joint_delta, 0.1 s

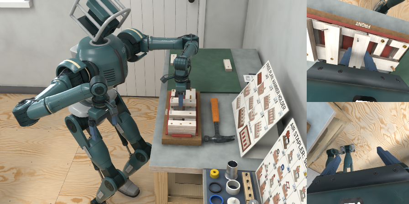R joints 106 78 -82 121 -75 108 -134, 344 -338 1042, 0 0 -100, 0 -100 0, 110. L joints 92 31 -84 103 93 -97 -78, 438 96 968, 1 0 -100, -50 86 0, 37. Torso joints 352. Base. Camera 1142 -1074 1899, -49 66 -56, 81 58 -3

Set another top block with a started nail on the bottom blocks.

L493502497503493505500491 B500500500
